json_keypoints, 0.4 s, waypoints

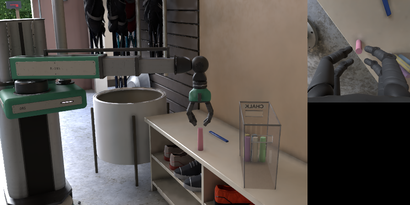R 460 618 130, 0 0 -100, 58 82 0, 28, tips 18 -22 147, 18 22 147, -18 22 147, -18 -22 147. Camera 1801 -251 632, -87 42 -25, 44 90 -3
{"arm": {"points": [460.0, 617.8, 250.3, 446.4, 598.4, 130.3, 474.1, 637.4, 130.4], "thumb": [18.4, -22.1, 146.7], "index": [18.4, 21.7, 146.6], "middle": [-18.4, 21.7, 146.6], "ring": [-18.4, -21.7, 146.6]}}

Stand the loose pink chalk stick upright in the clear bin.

{"arm": {"points": [460.2, 617.9, 166.1, 446.6, 598.4, 46.1, 474.4, 637.7, 46.2], "thumb": [18.4, -22.2, 146.7], "index": [18.4, 22.1, 146.7], "middle": [-18.4, 22.1, 146.7], "ring": [-18.4, -22.1, 146.7]}}
